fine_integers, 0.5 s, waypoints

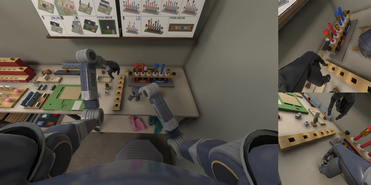R 448 40 27, -6 8 -99, 86 51 -1, 11, tips 15 27 124, 16 61 126, 7 43 72, -10 40 64, -21 39 58. L 563 185 134, 0 0 -100, -82 57 0, 19, tips 14 -23 124, 15 -71 126, 6 -44 74, -10 -40 66, -21 -39 59. Base. Camera 105 3 610, 56 2 -83, 3 -100 0
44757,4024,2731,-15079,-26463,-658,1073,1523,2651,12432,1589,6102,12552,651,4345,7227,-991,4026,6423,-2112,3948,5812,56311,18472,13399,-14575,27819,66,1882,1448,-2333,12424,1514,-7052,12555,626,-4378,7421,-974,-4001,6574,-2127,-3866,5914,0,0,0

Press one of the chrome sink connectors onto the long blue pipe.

46114,2620,6424,-15082,-26465,-666,0,1717,4405,11958,1879,4352,11975,655,4354,6641,-981,4013,5858,-2091,3951,5456,56302,18519,13405,-14607,27826,-49,1892,1463,-2339,12426,1496,-7009,12551,614,-4408,7379,-978,-3991,6568,-2079,-3876,5893,1,-75,-1
